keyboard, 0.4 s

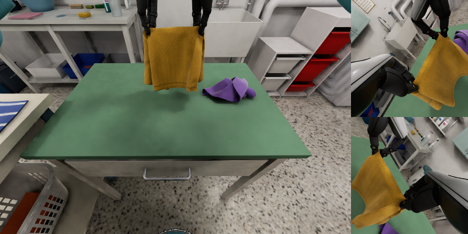R 75 129 477, 0 100 -1, -43 1 90, 0, tips 18 36 126, 23 52 126, 7 47 126. L -80 130 476, 0 100 0, -42 0 -91, 0, tips 15 -37 125, 21 -52 126, 4 -51 125. Base. Head 0 49. Camera 1215, 0 75 66, 100 0 0

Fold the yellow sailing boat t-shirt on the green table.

L> x1 B 1 2 0.0
